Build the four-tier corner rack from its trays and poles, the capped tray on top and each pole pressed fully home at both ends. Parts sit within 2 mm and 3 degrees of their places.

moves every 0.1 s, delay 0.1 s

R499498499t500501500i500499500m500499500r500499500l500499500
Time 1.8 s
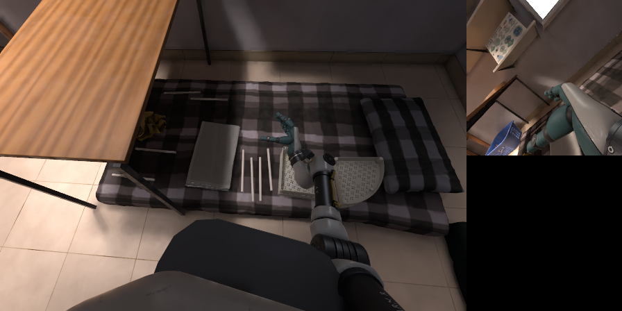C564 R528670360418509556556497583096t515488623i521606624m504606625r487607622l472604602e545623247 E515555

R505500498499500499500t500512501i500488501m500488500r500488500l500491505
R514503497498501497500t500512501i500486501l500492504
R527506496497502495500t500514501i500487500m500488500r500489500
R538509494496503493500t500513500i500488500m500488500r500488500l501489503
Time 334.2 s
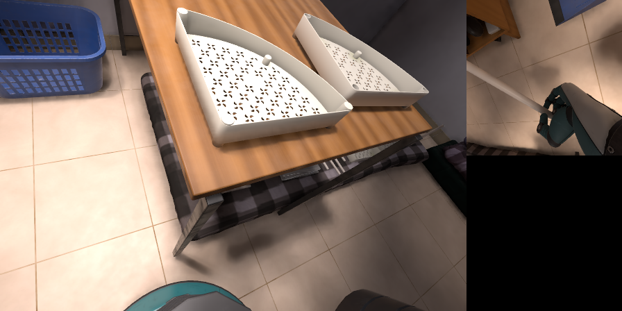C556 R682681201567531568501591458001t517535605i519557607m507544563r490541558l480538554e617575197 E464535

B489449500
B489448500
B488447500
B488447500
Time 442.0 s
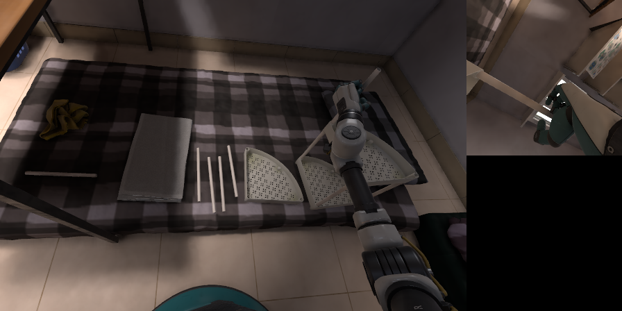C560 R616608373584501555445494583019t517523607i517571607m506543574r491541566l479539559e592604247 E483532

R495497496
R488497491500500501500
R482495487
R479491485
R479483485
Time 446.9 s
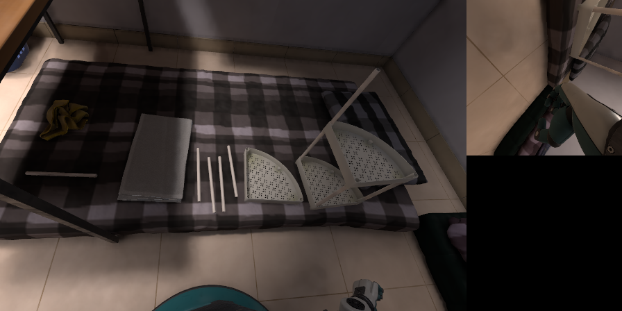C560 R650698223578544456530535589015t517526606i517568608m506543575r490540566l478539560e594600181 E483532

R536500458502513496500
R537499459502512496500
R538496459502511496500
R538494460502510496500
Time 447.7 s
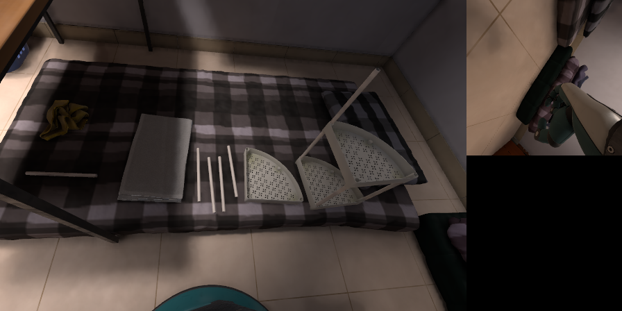C560 R678696191566540437558527577015t517526606i517568608m506543575r490540566l478539560e598599184 E483532

R509495490
R503496496500501500500
hold
R499498500
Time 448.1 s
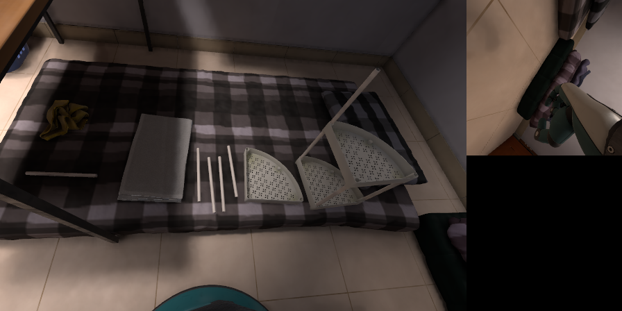C560 R681695188565540436559527576015t517526606i517568608m506543575r490540566l478539560e598599185 E483532

hold
hold
R499499501
hold
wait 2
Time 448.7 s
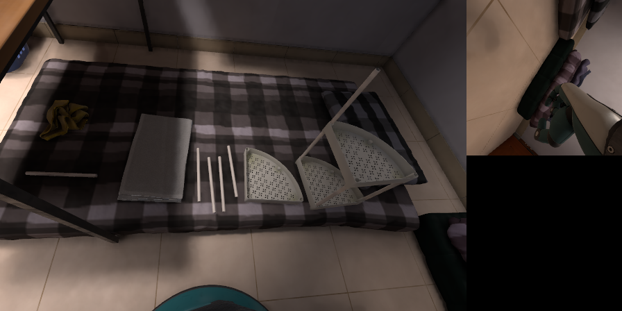C560 R680695188565540436559527576015t517526606i517568608m506543575r490540566l478539560e598599185 E483532

B501501501
B505505505
B510512511
B515519517
R499496501 B520525522
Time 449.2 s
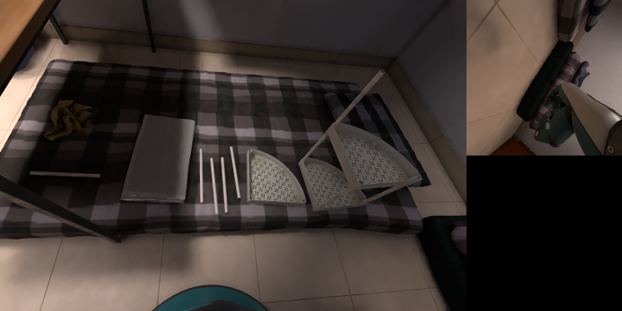C560 R680696188565540436559527576015t517526606i517568608m506543575r490540566l478539560e596599186 E483532

B524530528
B529536533
B533541537
B536546541
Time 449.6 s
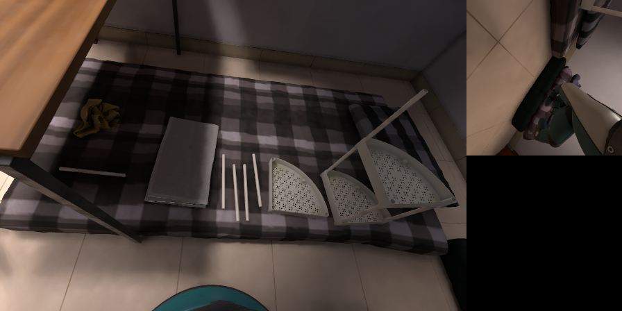C560 R680695189565540436559527576015t517526606i517568608m506543575r490540566l478539560e595599188 E483532

B538550545
B540552548
B542555550
B544557552
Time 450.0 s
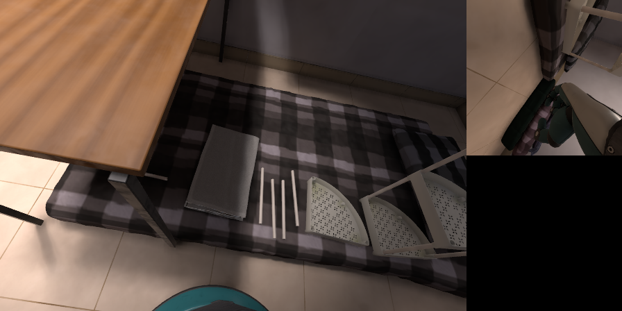C560 R680695188565540436559527576015t517526606i517568608m506543575r490540566l478539560e594599188 E483532

B545558552
B545558553
B545559553
B544557551
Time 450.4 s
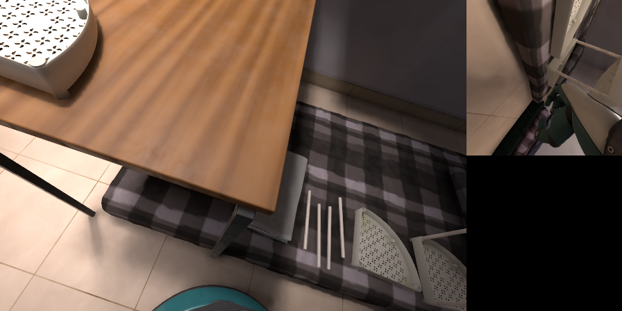C560 R680695188565540435559527576015t517526606i517568608m506543575r490540566l478539560e594599188 E483532

B543555549
B540552548
B537549545
B535545541
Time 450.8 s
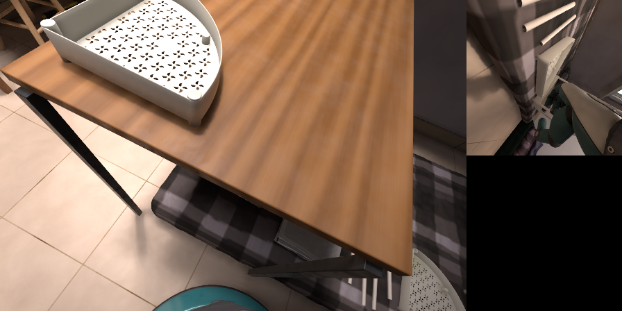C560 R681695188565540435559527576015t517526606i517568608m506543575r490540566l478539560e595599187 E483532

B532540536
B528534532
B524529527
B519524522
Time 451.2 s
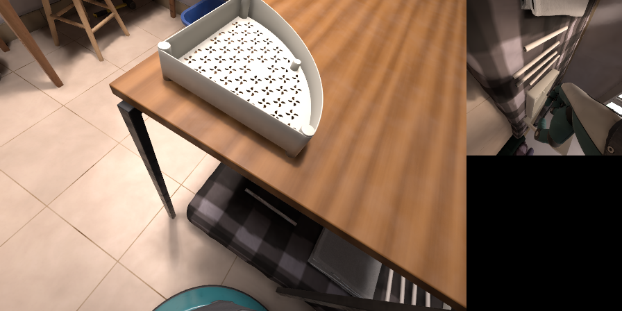C560 R681695188565540435559527576015t517526606i517568608m506543575r490540566l478539560e596599187 E483532

B514518516
B509511511
B504505505
hold
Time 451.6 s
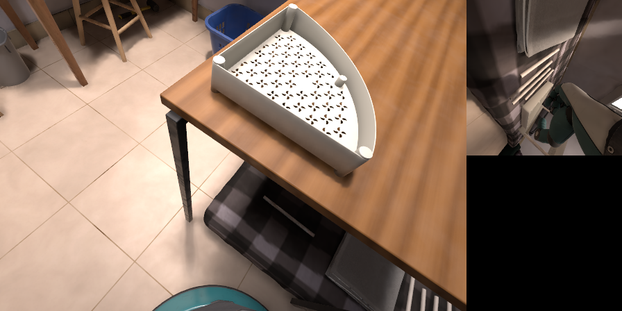C560 R681695188565540435559527576015t517526606i517568608m506543575r490540566l478539560e598599185 E483532

hold
hold
hold
R500495500499496501500
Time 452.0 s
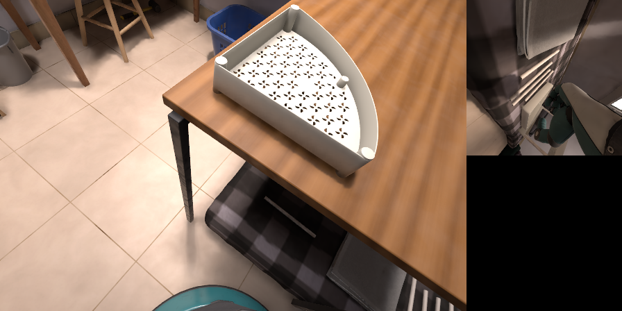C560 R680695188565540436559527576015t517526606i517568608m506543575r490540566l478539560e598599185 E483532

R500493499497492502500
R498491499496489502500
R495490500495486503500
R492489498494483505500
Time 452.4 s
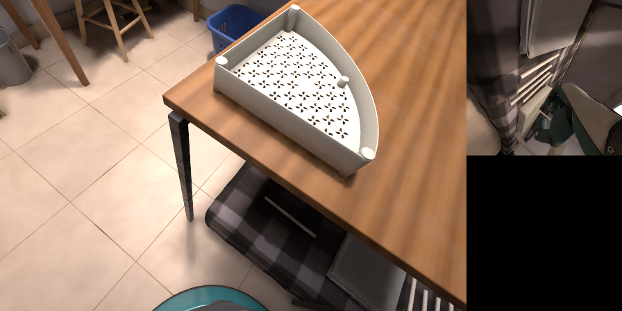C560 R680693189572539442548532581015t517526606i517568608m506543575r490540566l478539560e600594181 E483532

R489490497493482506500
R485492497493482507500
R482493498493483507500
R479493497492483507500
